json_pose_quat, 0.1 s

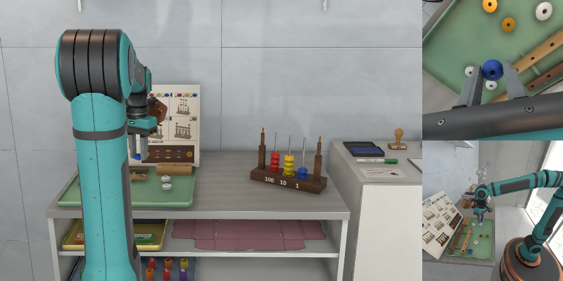R 547 167 122, 0 1 -100, 23 97 1, 29. Camera -659 -412 599, 91 27 -31, 28 -96 0
{"arm": {"position": [0.547, 0.167, 0.122], "rotation": [0.002, -0.115, -0.993, -0.004], "gripper": 0.029}}

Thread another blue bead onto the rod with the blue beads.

{"arm": {"position": [0.571, 0.104, 0.137], "rotation": [0.001, -0.115, -0.993, 0.000], "gripper": 0.000}}
